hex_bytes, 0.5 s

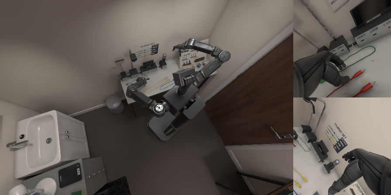R 318 975 919, 0 100 0, -67 0 74, 81, tips 13 -10 103, 18 89 104, 3 90 105, -11 90 102, -24 88 86. L -64 1347 790, 8 99 7, 63 0 -78, 26, tips 13 -20 104, 20 -58 106, 5 -59 105, -8 -34 56, -18 -33 50. Base. Camera 2239, 1 92 39, 100 -1 0

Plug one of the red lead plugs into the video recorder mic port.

800800800800800800000800800800800800800800800800800800800800800800893809A3C7F97F9800EAD80E7367D67FA8767E680086B7E68018067F37FF8007E8800800800
